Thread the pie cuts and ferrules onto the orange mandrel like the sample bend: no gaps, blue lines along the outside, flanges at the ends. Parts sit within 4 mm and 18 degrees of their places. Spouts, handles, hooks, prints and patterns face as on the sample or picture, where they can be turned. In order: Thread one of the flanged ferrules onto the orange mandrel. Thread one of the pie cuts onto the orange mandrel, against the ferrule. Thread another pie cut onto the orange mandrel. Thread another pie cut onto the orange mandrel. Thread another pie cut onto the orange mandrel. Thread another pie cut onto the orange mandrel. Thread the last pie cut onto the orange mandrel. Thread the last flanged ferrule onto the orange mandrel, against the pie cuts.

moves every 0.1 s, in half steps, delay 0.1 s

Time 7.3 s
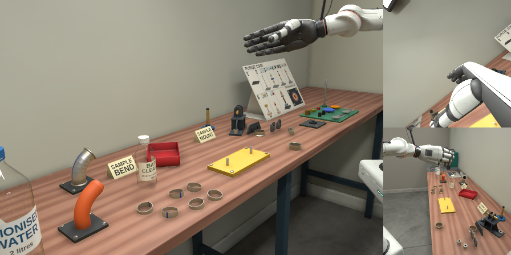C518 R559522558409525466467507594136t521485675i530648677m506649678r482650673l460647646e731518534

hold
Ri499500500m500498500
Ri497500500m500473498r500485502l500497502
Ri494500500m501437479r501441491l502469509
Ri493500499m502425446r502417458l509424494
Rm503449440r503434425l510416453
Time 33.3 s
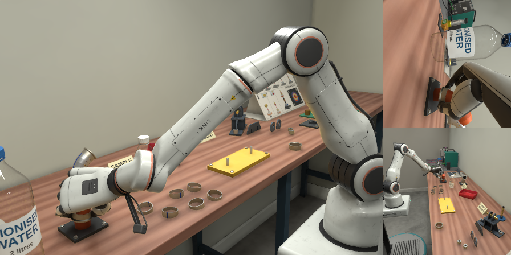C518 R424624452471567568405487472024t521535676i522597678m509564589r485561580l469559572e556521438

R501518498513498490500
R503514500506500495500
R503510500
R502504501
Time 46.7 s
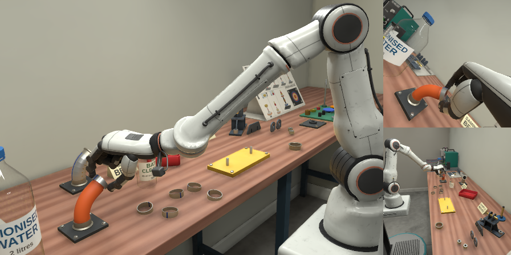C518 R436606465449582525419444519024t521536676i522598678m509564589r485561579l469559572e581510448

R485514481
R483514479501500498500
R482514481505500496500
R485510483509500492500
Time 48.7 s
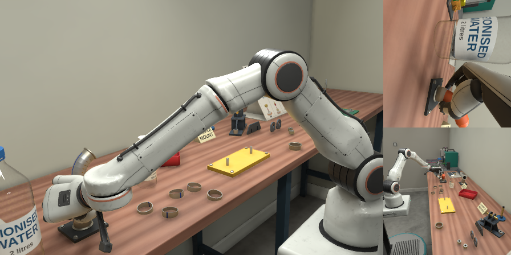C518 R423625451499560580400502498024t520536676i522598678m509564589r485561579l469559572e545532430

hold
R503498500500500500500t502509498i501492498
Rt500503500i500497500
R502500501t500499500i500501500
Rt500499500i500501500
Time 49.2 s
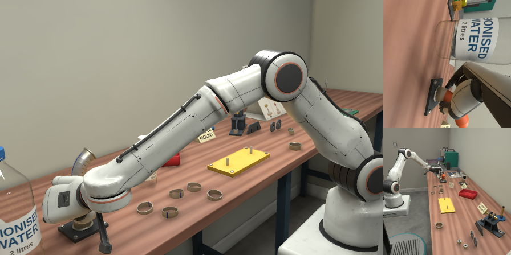C518 R423625451499560580400502498026t519535677i521599678m509564589r485561579l469559572e544532430

Rt500498500i500502500
Rt500498500i500502500
Rt501494500i501505500m500499503r500499502l500499502
Ri500504500m500499508l500500504
Rt502497500i500502500m500499508r500497508l500499505
Rm499500509r500498506l502497508
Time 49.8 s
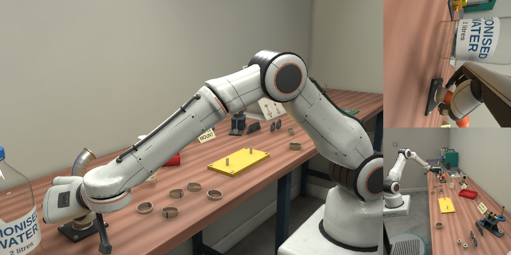C518 R423625451499560580400502498034t520529677i521604678m509563595r486560582l468559575e544532430

R504492501m499499508
R511470496500498500500m500499506r500500503l501500502
R519446492m500500503r500500503l500500503
R536430490497496500500m500500502r500500503
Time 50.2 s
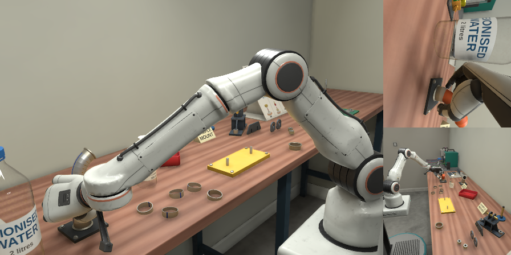C518 R424623451499560580400502497034t521528677i521605678m509562603r486558588l470556582e546531430

R552430492496494502500r500500503
R570440498497492500500r500500503
R586456506500490500500
R602478515503490500500r500499501
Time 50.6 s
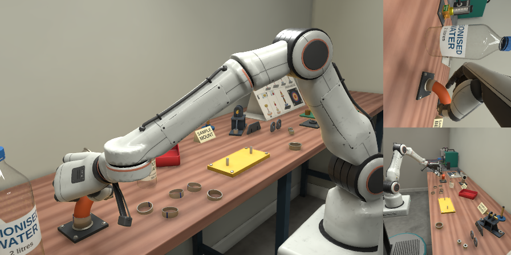C518 R434609449494561579400501492033t521528677i521605678m509562605r486558592l469556584e560520434

R615494525507490498500
R618514537509492494500
R616530546509494494500
R610546551505494496500
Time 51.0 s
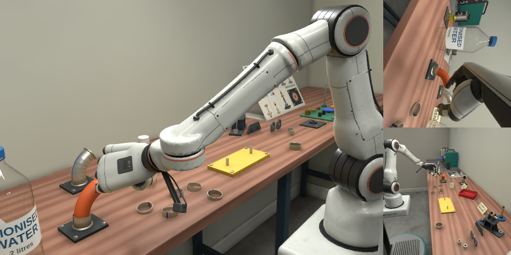C518 R460607455486557581402502482033t521528677i521605678m509562605r486557593l469556584e586510442

R600554551501494498500
R578558542496498499500
R553552530492500501500
R529540517493500500500
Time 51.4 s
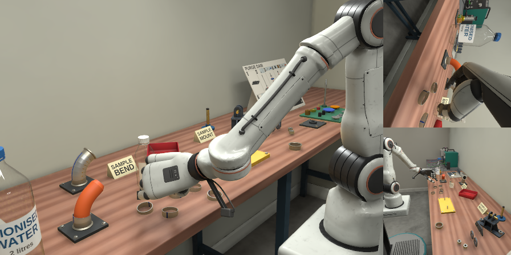C518 R479619464482558580403501478033t521528677i521605678m509562605r486557593l469556584e596508446

R516526509496502499500
R505514504
R502506501
R502502501498500499500
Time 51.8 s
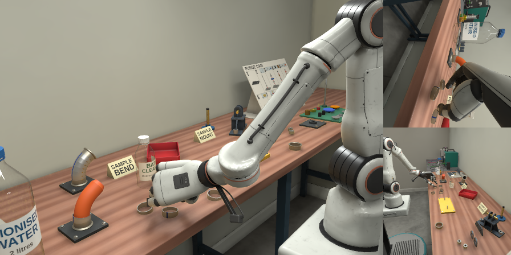C518 R481624466483560578402500478033t521528677i521605678m509562605r486557593l469556584e595508446

hold
hold
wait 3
R502500504
hold
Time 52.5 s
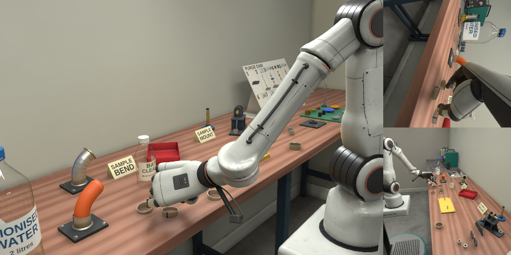C518 R481624466483561578402501478033t521528677i521605678m509562605r486557593l469556584e595508446

hold
R502498501
hold
R502500501
R502512501
R503526502
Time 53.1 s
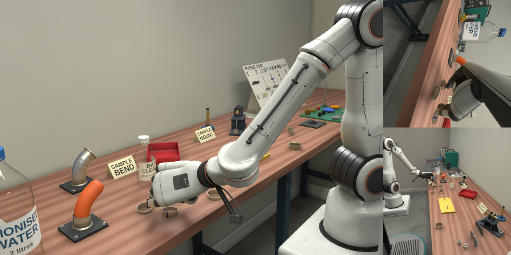C518 R481625466483561578402501478033t521528677i521605678m509562605r486557593l469556584e595508446

R503530502
R503524502
R502518501502498501500
R500512503
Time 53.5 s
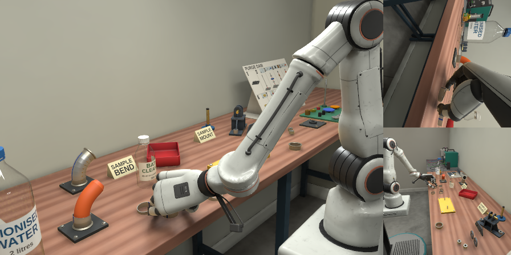C518 R482631466482560578403501477033t521528677i521605678m509562605r486557593l469556584e589509444

hold
hold
Rt501503500i500498500
Rt501509500i500493500
Rt501501500i500499500
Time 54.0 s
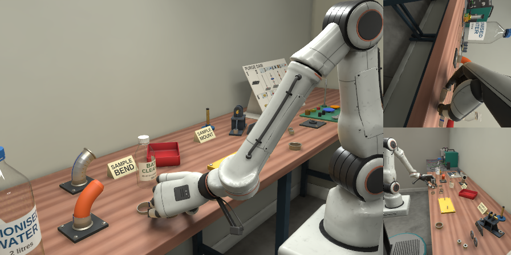C518 R481632467482560578403501477033t520529677i521604678m509562605r486557593l469556584e588509444

Rt502505499i501495499m500500499r500501499l501500499
Rt502510498i501490498m500500495r500500496l501501496
Rt502513498i501487498r500500496
R502496501497502500500m500500495r500500496l501501496
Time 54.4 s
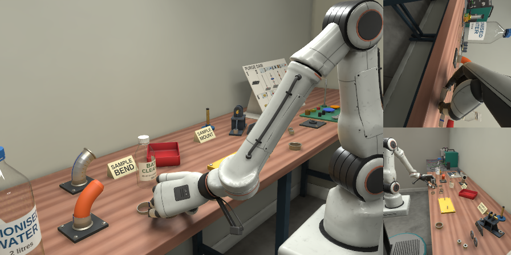C518 R481632467482560578403500477024t521535676i522599677m509562602r486557591l470557582e588509444

R494478505492506504500m500500496r500500496l501501497
R481454511484510511500m500500496r500501496l501501497
R465434516474518518500t501511498m500500496r500501496l500501497
R447424520465524523500m500500496r500501496l500501497
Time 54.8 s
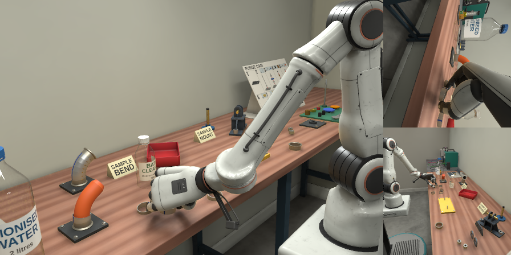C518 R478626468483566574402494483023t521535676i521598677m509562596r486558586l470558577e593508446

R431422521462526526500m500500496r500501496l500501497
R421424520461526531500t500511498m500501496r500501497l500501497
R412432516460522532500m500501497r499501497l500501497
R410444512461518531500
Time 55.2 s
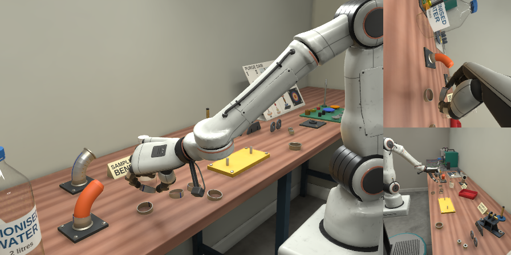C518 R462611471481581555404472508024t521536676i521599677m509563591r486559581l469559573e593508447

R414456507460516530500i502489498m500501499r499502499
R426472501458514528500
R445484496462510524500
R462494494469506517500
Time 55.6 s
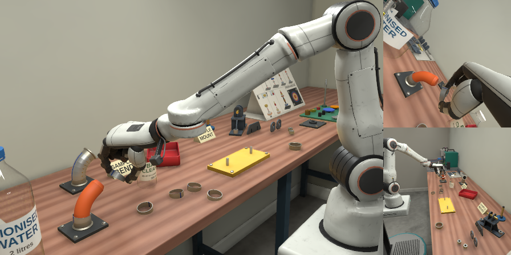C518 R443603470469590531413460530024t521536676i522599678m509564589r485560580l469560572e585510448

R478502493480504510500
R489504491491502506500
R495502494
R498502496
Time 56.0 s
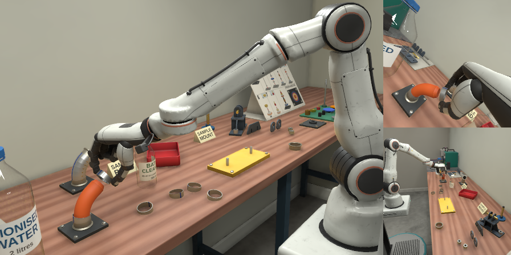C518 R438604468465592520417460538024t521536676i522599678m509564589r485560580l469560572e582510448

R500500497
hold
hold
hold
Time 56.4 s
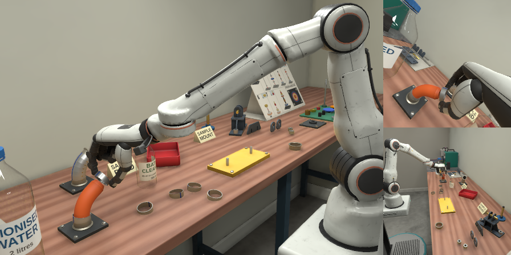C518 R438604467464591520417459538024t521536676i522599678m509564589r485560580l469560572e582510448

hold
R499504494497500498500
R494510488495500496500
R489514484
R485514483
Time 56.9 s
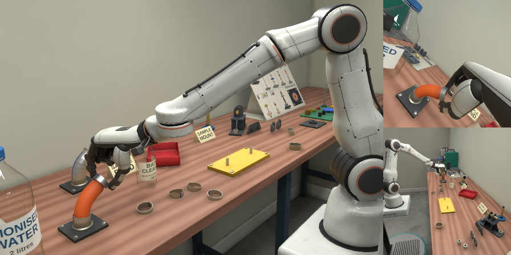C518 R436607465466592518416462539024t521536676i522599678m509564589r485560580l469560572e579511447

R483512482500500500500
R483514479
R483512479502500497500
R485512481508500493500
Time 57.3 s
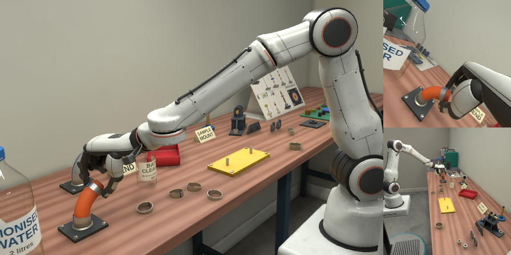C518 R432610461468593519416463539024t521536676i522599678m509564589r485560580l469560572e574513446

R485508483514500488500
R485510481522498481500
R483512479525498477500
R485514481527500475500
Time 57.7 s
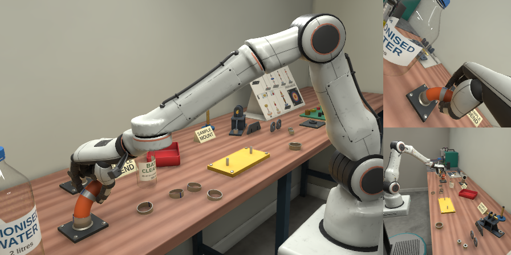C518 R428613457480592532411469533024t521536676i522598678m509564589r485560580l469560572e565516443

R485514481527500475500
R487518480527500475500
R486520482527500475500
R487522485528500476500
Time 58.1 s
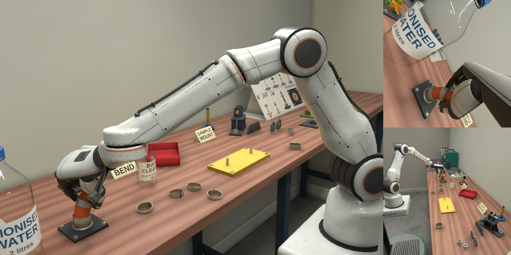C518 R426617454498586551406481528024t521536676i522599678m509564589r485560580l469560572e553524437

R488522486528498476500
R491520488525498477500
R494516491521500483500
R498512493514500488500
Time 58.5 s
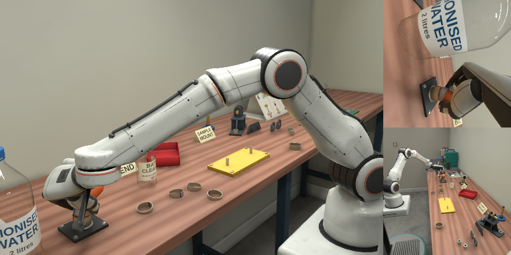C518 R424620452510576565404491525024t521536676i522599678m509564589r485560580l469560572e545531432

hold
hold
hold
R502500501500500500500t501508499i501492499
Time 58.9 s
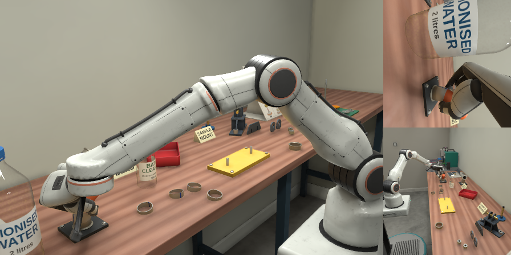C518 R424621452513572568403494525024t520536676i522599678m509564589r485560580l469560572e542535430

Rt500503500i500497500
Rt500499500i500501500
Ri500501500
Rt500499500i500502500
Rt500498500i500502500
Rt500496500i500504500
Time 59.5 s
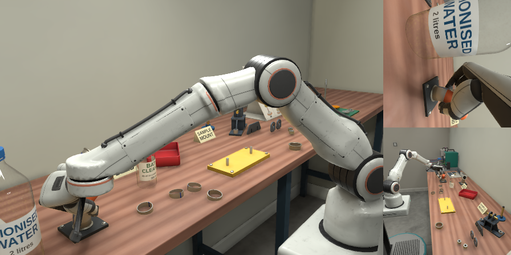C518 R424622452513572568403494525027t520534677i521601678m509564589r485560580l469560572e541535430

Rt501496500m500500502r500499501l500499501
Rt501497500i500501500m500499508r500500505l501498505
Rt501498500m500497510r501499505l501496506
R504492501i500501500m500499510r501498510l500499505
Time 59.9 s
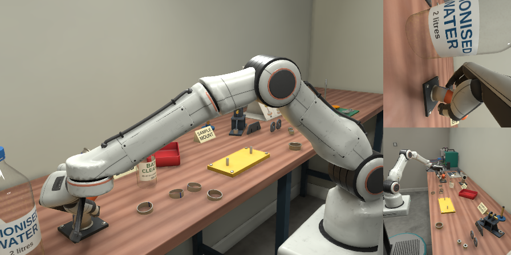C518 R424622452513572568403494525033t520529677i521604678m509563595r486560583l469558575e541535430

R512470504499502502500i500501500m500500507r500498507l500500505
R520444510496506505500m500501505r499499506
R537416521492518514500
R553402530487532523500r500500502l501500502
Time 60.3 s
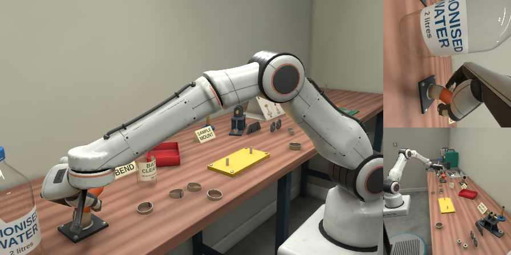C518 R426614453513574566404492528034t521529677i521605678m509562604r486557592l469557581e547529432

R571406539487542527500
R582424545488548526500l501499502
R590442551490554520500
R597460554493558512500
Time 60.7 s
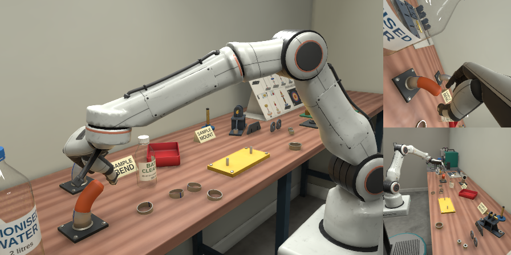C518 R442596462516583553422478558034t521529677i521605678m509562605r486557593l470556583e559520437

R605482557496560505500l500499501
R607498557500560497500
R607514557500560487500
R603528556497558480500
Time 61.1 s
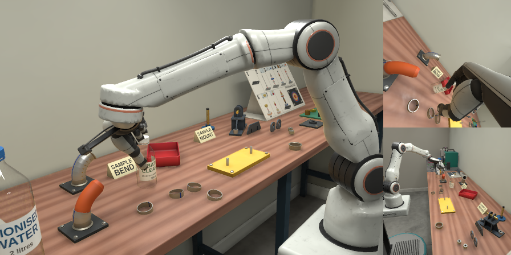C518 R465593473532586540455477586034t521529677i521605678m509562605r486557594l469555585e563518441

R601540555495558476500
R598548550492556474500
R596556546487556470500
R588560542486554469500
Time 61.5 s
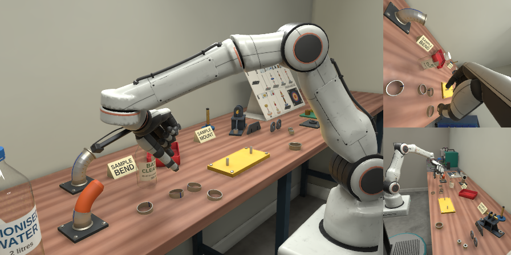C518 R486600482554582520487485598034t521529677i521605678m509562605r486557594l469555585e558520445

R584568539483552469500
R579570535481550473500
R571570526483544477500
R555564520486536482500
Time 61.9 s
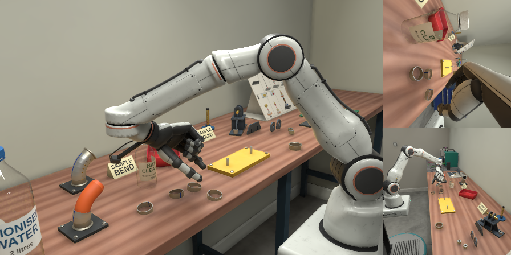C518 R505613489571569485524497597034t521529677i521605678m509562605r486557594l469555585e549526454

R537548511491524486500
R520528507496512492500
R509512502
R506506499
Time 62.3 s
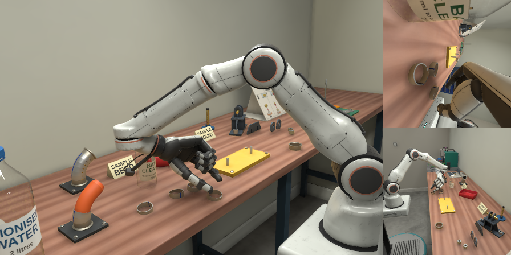C518 R513623491573559466543500590034t521529677i521605678m509562605r486557594l469555585e544532461

hold
R502500501
hold
hold
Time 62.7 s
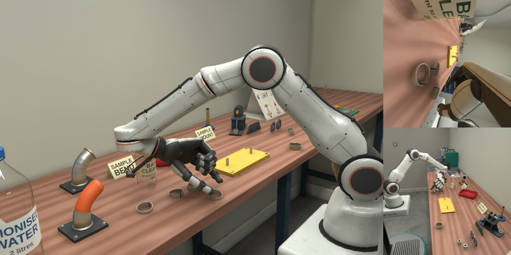C518 R513624491573559466542500591034t521529677i521605678m509562605r486557594l469555585e544532461

hold
hold
R504498498
hold
hold
R504498501
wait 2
R502512501
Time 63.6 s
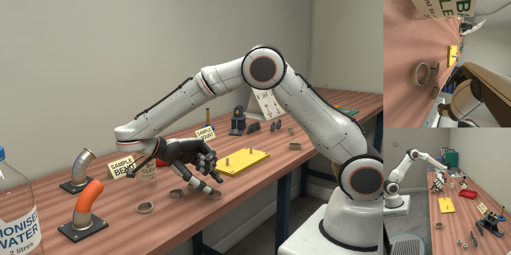C518 R513624490573559466542500591034t521529677i521605678m509562605r486557594l469555585e544531461

R502526501499500502500
R503530502
R503524502
R502518501
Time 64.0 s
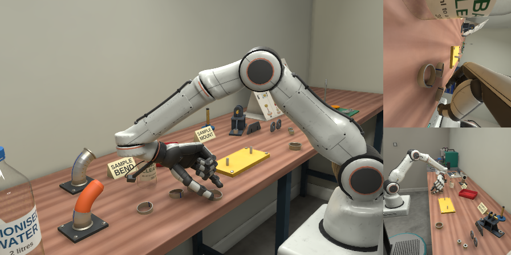C518 R513629491573559466542500591034t521529677i521605678m509562605r486557594l469555585e542534462

R503512500
hold
Rt501500500
hold
Rt502500500
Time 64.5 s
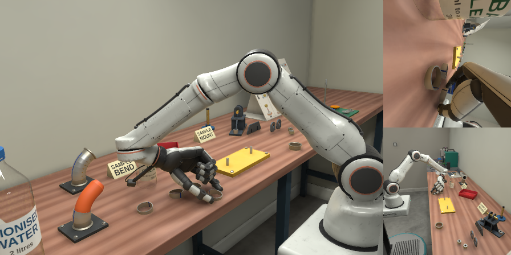C518 R513632491573560466542500591034t520528677i521605678m509562605r486557594l469555585e541534462

Rt502503500i501498500
Rt501508500i500492500
R504498501t501501500i500499500
Rt501505499i501494499m500500499r500500499l501500499
Rt502510498i502490498m500500495r500500496l501501496
Rt502513498i502487498
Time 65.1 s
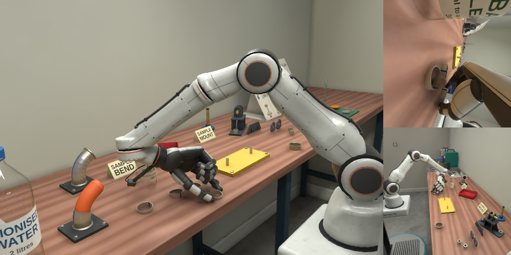C518 R513632491573560466542500591026t521534676i521601677m509562604r486557593l470555584e541534462

Rm500500495r500500496l501501496
Rm500500496r500500496l501501497
R502494497t501510498i501489498m500500496r500501496l501501497
R502476497501492508500m500500496r500501496l500501497
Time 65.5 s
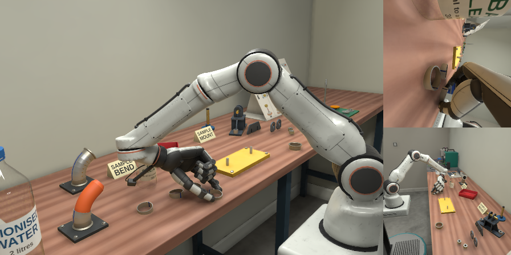C518 R513631491573560466542500591023t521536676i522599677m509562597r486557587l470557579e541534462

R499454494505482516500i501489498m500500496r500501496l500501497
R491440488511470526500m500500496r500501496l500501497
R478438483513460533500m500500496r499501496l500501497
R464442478513456535500
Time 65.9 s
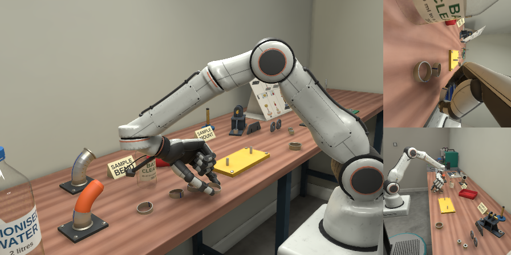C518 R511622490568571481526501597023t521536676i521599678m509562592r486559582l470558574e555522454

R453450476513456533500m500502498r499502498l500501498
R439456474513454533500
R429462474513454533500
R418466472510454533500
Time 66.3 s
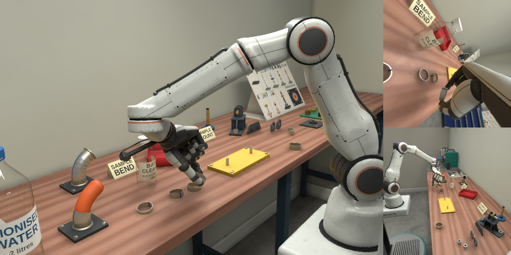C518 R500614487552585507496495600024t521536676i521599678m509564589r485560580l469560572e566516448

R408470472507454530500
R400472469503452530500
R393476469500450530500
R393478471494452531500
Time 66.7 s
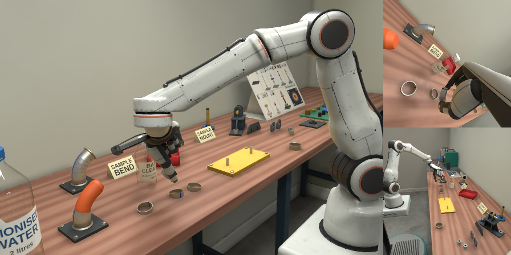C518 R475607480523594527459484590024t521536676i521599678m509564589r485560580l469560572e574512445

R393480471490450530500
R399482473487450527500
R410486476483450525500
R427488480483456522500
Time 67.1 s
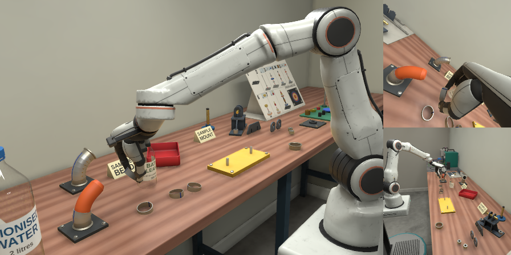C518 R453605474499597524435481574024t521536676i521599678m509564589r485560580l469560572e576512446

R445492483484464518500
R466496489489478511500
R482500494494488508500
R492502497
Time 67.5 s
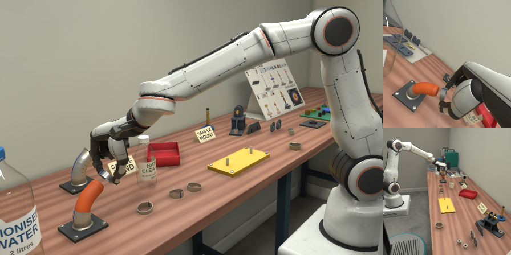C518 R439603468484598511420481557024t521536676i521599678m509564589r485560580l469560572e577512448

R498502499
hold
hold
hold
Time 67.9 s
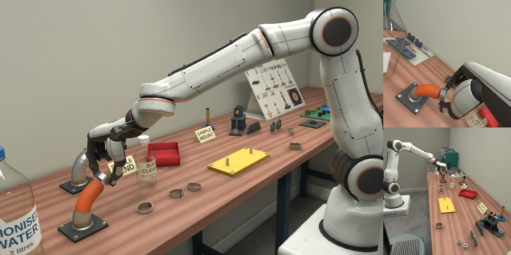C518 R438604467482598510419480555024t521536676i521599678m509564589r485560580l469560572e576512448

hold
hold
R502498504
hold
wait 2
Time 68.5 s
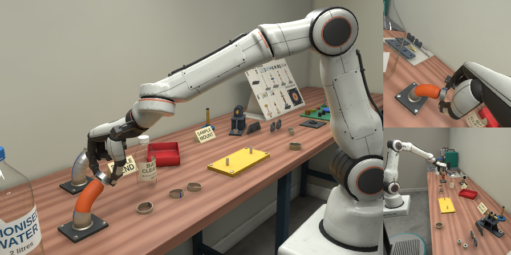C518 R437604468482598510419480555024t521536676i521599678m509564589r485560580l469560572e576512448

R498504493500496500500
R494510485500494503500
R489512481
R487512480
